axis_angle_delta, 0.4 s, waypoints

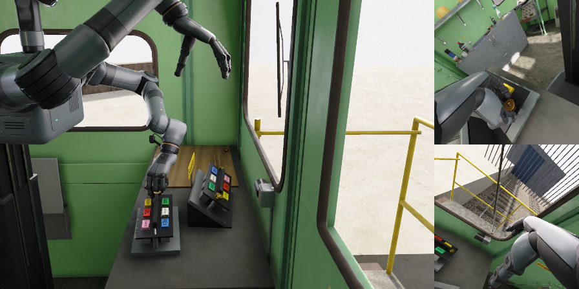R 561 -151 519, 0 0 -100, 100 0 0, 96, tips 17 -13 122, 29 106 123, 6 107 125, -18 107 121. L 390 47 85, -1 0 -100, 27 96 0, 17, tips 17 -23 123, 26 -69 125, 6 -44 75, -13 -40 67. Base. Camera 655 -1095 639, -5 95 -31, 100 6 1

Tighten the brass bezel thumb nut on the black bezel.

right position: 0.0 0.0 0.0
left position: 0.0 0.1 -0.1; gripper: 1.4; thumb: 0.0 -0.4 0.0; index: 0.0 0.5 0.0; middle: 0.0 0.0 0.0; ring: 0.0 0.0 -0.1
base: 0.0 0.0 0.0
